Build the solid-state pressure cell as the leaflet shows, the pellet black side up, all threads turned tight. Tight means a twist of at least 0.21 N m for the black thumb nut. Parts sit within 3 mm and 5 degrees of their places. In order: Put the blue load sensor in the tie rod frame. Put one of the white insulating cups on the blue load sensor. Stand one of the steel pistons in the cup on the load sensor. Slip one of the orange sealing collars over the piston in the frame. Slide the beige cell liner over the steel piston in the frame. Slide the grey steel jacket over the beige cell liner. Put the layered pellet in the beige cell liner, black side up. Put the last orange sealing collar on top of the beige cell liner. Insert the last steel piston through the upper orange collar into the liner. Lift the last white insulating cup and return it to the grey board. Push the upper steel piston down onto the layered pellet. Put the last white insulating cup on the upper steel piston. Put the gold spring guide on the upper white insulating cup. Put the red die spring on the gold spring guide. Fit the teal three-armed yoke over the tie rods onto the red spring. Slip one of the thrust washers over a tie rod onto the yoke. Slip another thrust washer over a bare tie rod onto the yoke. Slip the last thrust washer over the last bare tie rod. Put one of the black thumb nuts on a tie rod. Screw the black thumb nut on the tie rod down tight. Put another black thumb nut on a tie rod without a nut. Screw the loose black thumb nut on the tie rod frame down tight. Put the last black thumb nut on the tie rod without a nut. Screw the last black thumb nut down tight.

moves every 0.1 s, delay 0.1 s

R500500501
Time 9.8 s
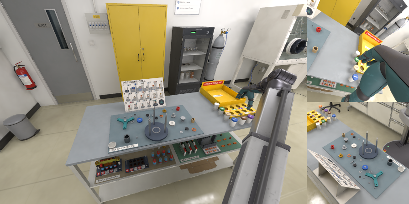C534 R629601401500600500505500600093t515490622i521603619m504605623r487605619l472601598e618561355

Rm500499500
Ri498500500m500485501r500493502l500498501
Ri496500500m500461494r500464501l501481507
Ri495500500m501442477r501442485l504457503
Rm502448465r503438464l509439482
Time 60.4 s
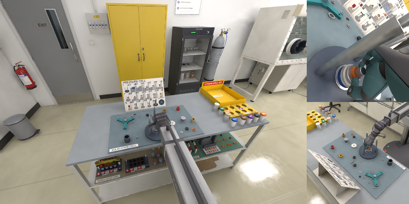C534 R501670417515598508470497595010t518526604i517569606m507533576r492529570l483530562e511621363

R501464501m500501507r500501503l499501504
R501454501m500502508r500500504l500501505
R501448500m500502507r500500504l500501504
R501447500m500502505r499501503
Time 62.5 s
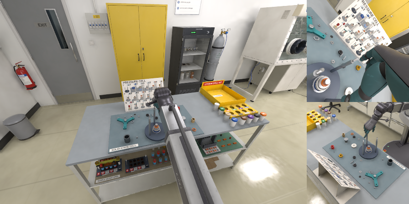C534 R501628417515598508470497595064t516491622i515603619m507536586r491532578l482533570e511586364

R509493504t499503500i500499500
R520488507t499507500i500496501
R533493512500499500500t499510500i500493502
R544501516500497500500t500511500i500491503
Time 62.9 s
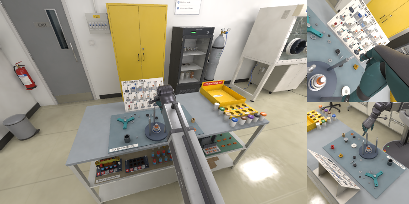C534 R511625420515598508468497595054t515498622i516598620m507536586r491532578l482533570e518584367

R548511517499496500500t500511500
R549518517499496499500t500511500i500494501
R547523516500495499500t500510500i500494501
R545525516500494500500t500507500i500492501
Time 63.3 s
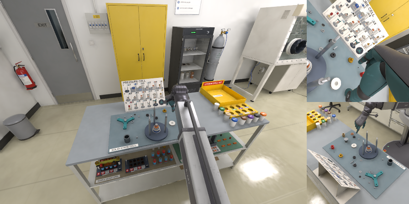C534 R529632427515598508462498593039t515510622i516591622m507536586r491532578l482533570e536589374

R544525516500494500500i500492501
R545526515500495499500t500497500i500493501
R545526515500495499500t500497500
R544526515500494500500t500498500
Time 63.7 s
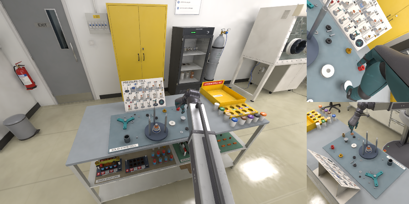C534 R548643434515598509454498589034t515511622i516582623m507536586r491532578l482533570e554598382

R544527516499494500500t500502500
R544527516499494499500t500501500
R543527515500494499500t500505500i500495500m500499498r500499497l501499499
R542528514500495499500t500501500i499501500m500500501r500500499l501500501
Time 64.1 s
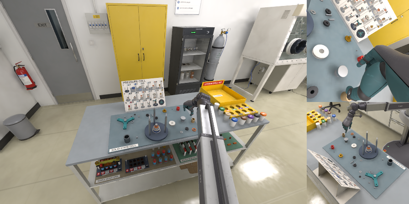C534 R567655440514598510446499584031t515512622i516581623m507536586r491531578l482532570e573608390

R537529513500496499500t500502500i499501500
R531530511500496500500t500506499i500497500m500500499r500500498l500500499
R520527506t500500499i500501500m499500500r500499500l500500501
R509521503t500504499i500497500m500500498r500499498l500500499
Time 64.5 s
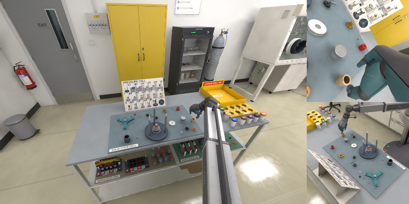C534 R580668445514598511441499581026t515517621i515579623m507536586r491531577l482532569e586619396

R502511501500500499500t500504500i500496500m500498496r500499496l501499497
R500503500r500499496l502499496
Rm500498496r500499496l502499496
Rt500495501i500505500m500501503r500501503l500501502
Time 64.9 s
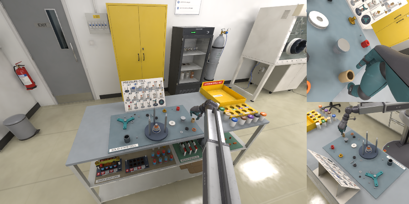C534 R581671445515598511441500581019t515520622i515575623m507534582r492530574l483531565e586621396

Rm500501503r500501503l499502504
hold
Rt500497500m500501502r500500501
R499500500i500502500m500501502r500500501l500500501
hold
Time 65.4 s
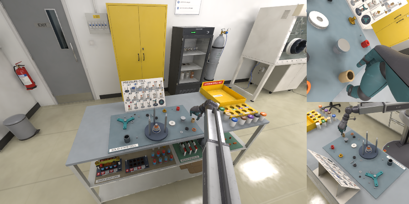C534 R581671445515598511441500581029t515514622i515581623m507536586r492531578l482533569e585621396

Rl500500501
Ri500499500l500500501
hold
R500503501t500504500
R499508502t500505500i500497500
R499512502t500504500
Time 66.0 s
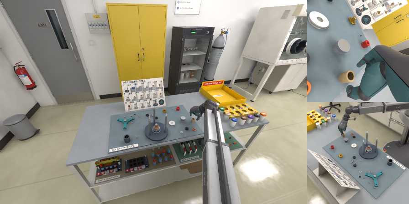C534 R580672445515598511441500581028t515515622i515581623m507536587r492531578l482532570e585623396

R500514501
R500512500i500498500
R500508500
R500504500t500496500
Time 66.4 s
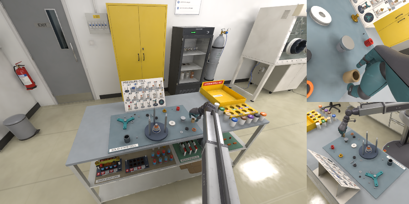C534 R580677445515598511441500581024t515518622i516578623m507536587r492531578l482532570e585627396

Ri500498500
hold
hold
Ri499495500
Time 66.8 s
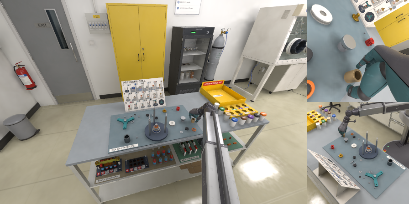C534 R580678445515598511441500581026t515514622i516576623m507536587r492531578l482532570e585627396

Ri499493500
Ri500492500
Ri501491499
Ri501493499
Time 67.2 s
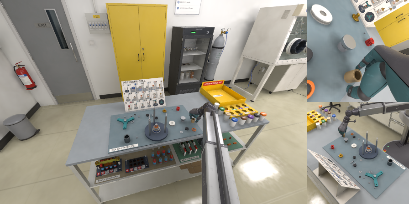C534 R580678445515598511441500581022t515514622i516566623m507536587r492531578l482532570e585627396

hold
Ri500499500
Ri500502501
Ri500501500
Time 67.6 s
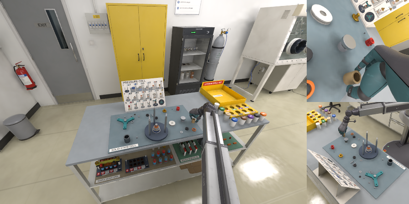C534 R580678445515598511441500581021t515514622i516564623m507536587r492531578l482532570e585627396

Ri500498500
Rt500504500i499512501
Rt500503500i499514501
hold
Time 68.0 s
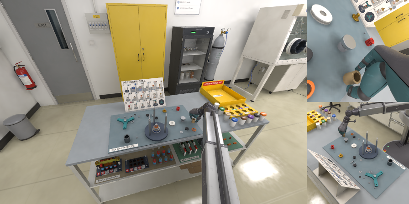C534 R580678445515598511441500581023t515516622i515573623m507536587r492531578l482532570e585627396

hold
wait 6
Rt500505500i500504500
Rt500507500i500503500
Ri500502500
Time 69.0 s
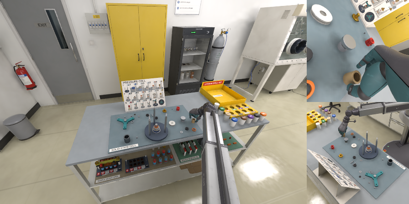C534 R580678445515598511441500581023t515520622i515580623m507536587r492531578l482532570e585627396

Rt499505500
Rt499504500
Rt500504500
Rt500504500i500505500
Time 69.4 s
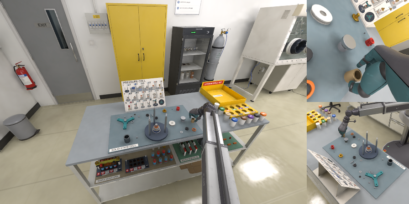C534 R580678445515598511441500581018t515525622i515580623m507536587r492531578l482532570e585627396

Rt500504500
Rt500504500
Rt500504500
Rt500504500
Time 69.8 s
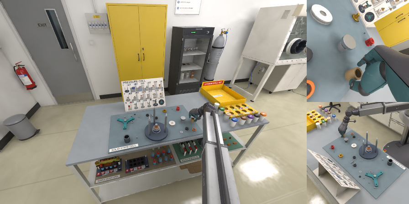C534 R580678445515598511441500581016t515530622i515585623m507536587r492531578l482532570e585627396

Rt500504500
Rt500504500
Rt500504500
hold
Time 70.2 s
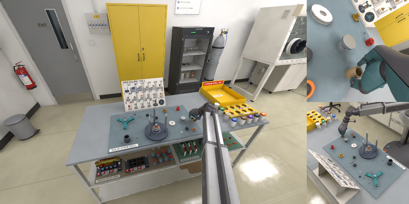C534 R580678445515598511441500581011t515534622i515585623m507536587r492531578l482532570e585627396

Rt500503500
hold
Rt500503500
Rt500503500
Rt500503500
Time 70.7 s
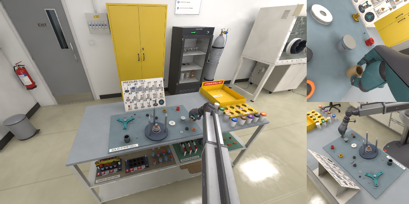C534 R580678445515598511441500581007t516539623i515585623m507536587r492531578l482532570e585627396

Rt500504499
hold
Rt499504499
hold
hold
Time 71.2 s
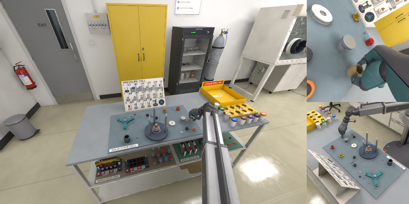C534 R580678445515598511441500581006t516540622i515585623m507536587r492531578l482532570e585627396

hold
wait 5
Rt500501498i500497500
Rt500507496i500491500m500499497r500500497l501500499
Rt501512494i501485500m500498496r500499496l502499496
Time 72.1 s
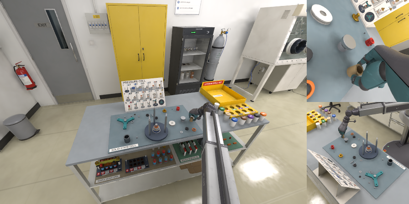C534 R580678445515598511441500581004t516540621i515583623m507536586r492531578l482532570e585627396

Rt501514494i501485500m500498496r500499496
Rt501514494m500498496r500499496l502499496
Rm500498496r500499496l501499496
Rm500498496r500499496l501499496
Rt501515494m500498496r500499496l501499496
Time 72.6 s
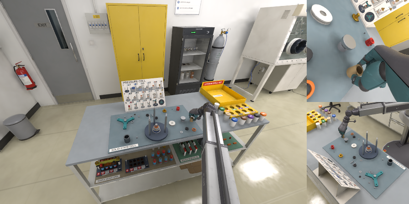C534 R580678445515598511441500581002t516541621i515581623m506535582r492529572l483530563e585627396

R499494500m500498496r500499496l501500496
R497484499m500499496r500499496
R490474496m500499496r500499496l500500498
R478467492m500499496r500499496l500500498
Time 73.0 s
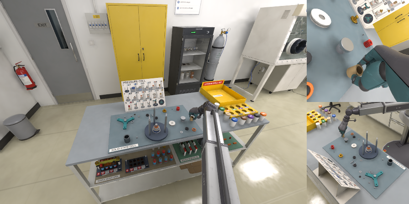C534 R577669444515598511441500581001t516541621i515581623m506534579r492528568l484530559e583622395

R469466489m500499496r500500496
R465467486t501514494m500499496l500501499
R463468486m500499496
R463469486m501499496r500500497
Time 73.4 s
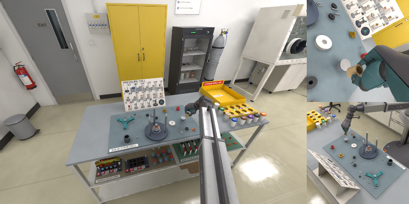C534 R561655438515598511441500581001t515541621i515581623m506533575r492528565l483531557e570609389

R462469485m501499496
R462470485m500499496r500501498
R462470485
R462470486
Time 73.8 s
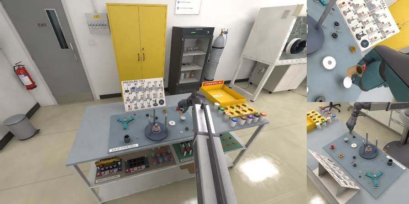C534 R546643432515598511441500581001t515541621i515581623m507532571r492529564l483531557e556598382

R462470486
R463470486
R462470485
R460472484
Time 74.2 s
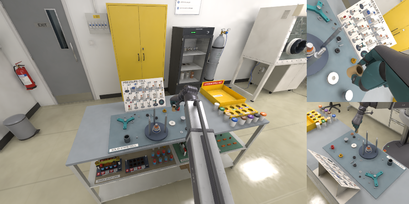C534 R529630425515598511441500581001t515541621i515581623m507532571r492529564l483531557e541587376

R459475484
R458478484
R459487485
R460500485499501501500
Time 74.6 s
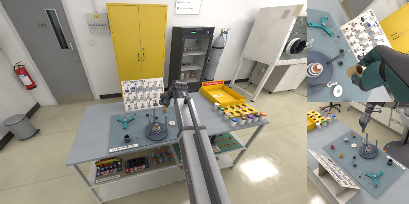C534 R511621418515598511442500581001t515541621i515581623m507532571r492529564l483531557e526579369

R468516487
R481532492
R492542498
R498543500
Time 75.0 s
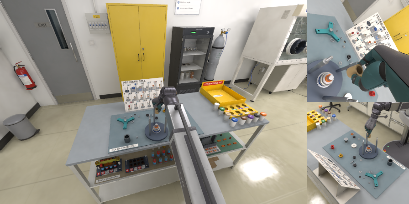C534 R501633414515598510442500582001t515541621i515581623m507532571r492529564l483531557e518590365

R501543500
R502542500
R502536501
R501527501
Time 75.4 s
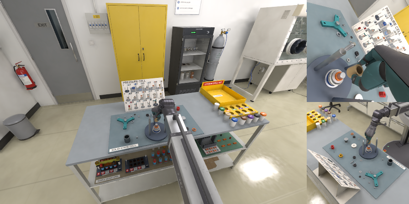C534 R501651414514598510442500582001t515541621i515581623m507532571r492529564l483531557e518604364

R501516500
R501506500
hold
R501500501
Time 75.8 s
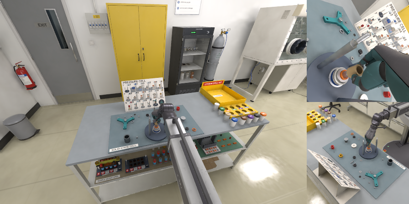C534 R501655414514598510442500582001t515541621i515581623m507532571r492529564l483531557e518608364

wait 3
R502500501
hold
hold
Rt502513495m500500499
hold
hold
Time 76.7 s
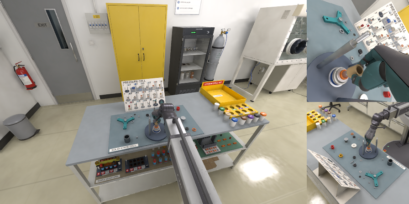C534 R501655414514598510442500582001t515541622i515581623m507532571r492529564l483531557e518608364

R502502500
R502504499
R501505499
R501505500
